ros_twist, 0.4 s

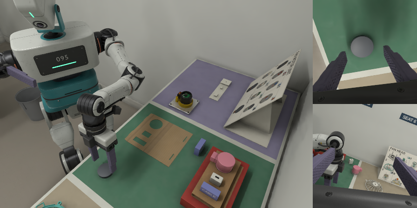R 444 -173 1166, 85 52 -7, 52 -83 19, 128. L 576 -1 860, 11 -5 -99, 90 43 7, 80. Base. Camera 1029 -46 1531, -64 37 -68, 50 87 1

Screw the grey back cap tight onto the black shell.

right_twist: {linear: {x: 0.000, y: 0.000, z: 0.000}, angular: {x: 0.00, y: 0.00, z: 0.00}}
right_gripper: {position: 0.128}
left_twist: {linear: {x: 0.002, y: 0.000, z: -0.030}, angular: {x: 0.10, y: 0.23, z: 0.01}}
left_gripper: {position: 0.080}
cmd_vel: {linear: {x: 0.000, y: 0.000}, angular: {z: 0.000}}
